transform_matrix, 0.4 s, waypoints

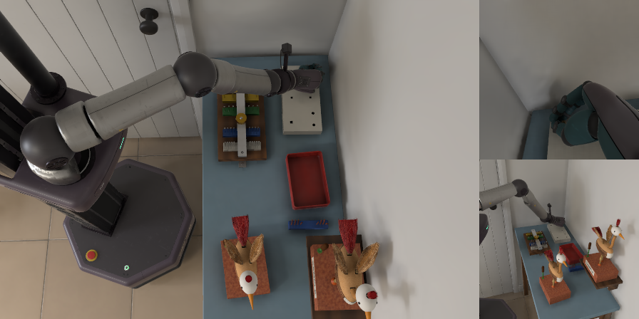R 552 584 850, -3 73 -68, 100 4 0, 0, tips 15 43 122, 23 51 125, 6 52 124, -10 42 56, -22 42 51. Base. Camera 569 -197 2178, -10 29 -95, 95 32 0
matrix: -0.028 0.999 -0.028 0.552 0.682 0.040 0.730 0.584 0.731 0.002 -0.683 0.850; gripper: 0.000; thumb: 0.015 0.043 0.122; index: 0.023 0.051 0.125; middle: 0.006 0.052 0.124; ring: -0.010 0.042 0.056; little: -0.022 0.042 0.051
base: 0.000 0.000 0.000

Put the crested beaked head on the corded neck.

matrix: -0.028 0.999 -0.028 0.552 0.682 0.039 0.730 0.583 0.731 0.001 -0.683 0.852; gripper: 0.009; thumb: 0.015 0.031 0.125; index: 0.024 0.063 0.126; middle: 0.007 0.064 0.126; ring: -0.010 0.041 0.059; little: -0.021 0.041 0.054
